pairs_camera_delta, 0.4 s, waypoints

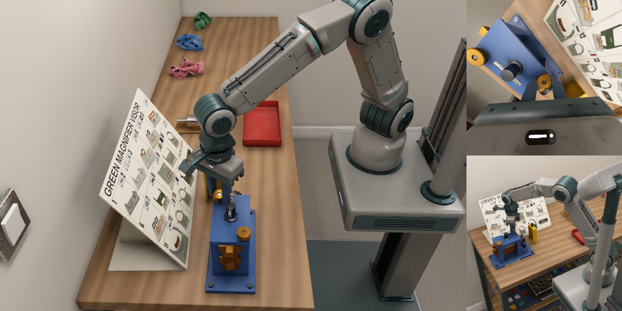R -32 91 917, 2 76 65, -80 -37 46, 29. Base. Camera 1684, -2 -76 -65

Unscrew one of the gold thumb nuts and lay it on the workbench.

position x=-1 y=+0 z=-1 rotation rx=-0.9 ry=-40.7 rz=-34.4 grip=-29 | base forward=+0 left=+0 turn_left=+0.0
